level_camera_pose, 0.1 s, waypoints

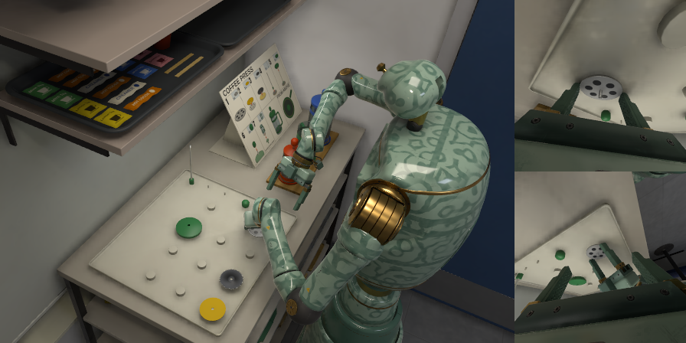R 153 1051 1070, -36 87 -34, 69 1 -72, 110. L 80 1143 1020, -5 87 50, -100 0 -9, 72. Base. Camera 1165, 4 66 75, 100 -6 0
R538763517464587466569501428110 L520786505495587550400500491072 B500500500

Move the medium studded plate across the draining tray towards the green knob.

R538763517463587466569500428110 L520786505495587549400500491086
